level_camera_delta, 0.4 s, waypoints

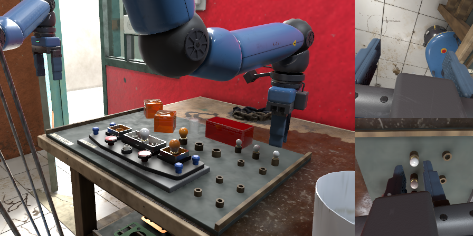R 237 245 636, -1 100 0, -54 0 -84, 28. L -427 175 1003, 0 100 0, 79 0 -61, 94. Base. Camera 320, 1 30 95, 100 -3 0

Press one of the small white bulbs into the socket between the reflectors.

R500506500500500499500 L499500500 B500500500
